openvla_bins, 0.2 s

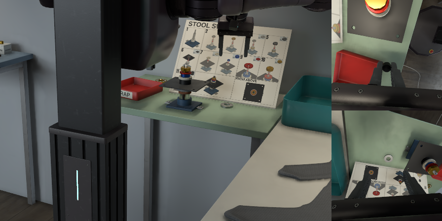R 223 -193 1665, 1 79 61, -99 -7 10, 70. L -53 -158 1787, -3 95 32, -34 29 -90, 17. Base. Camera 560, 3 -95 -32

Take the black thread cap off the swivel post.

95 127 148 110 134 133 125 115 138 135 129 100 119 0 128 128 128
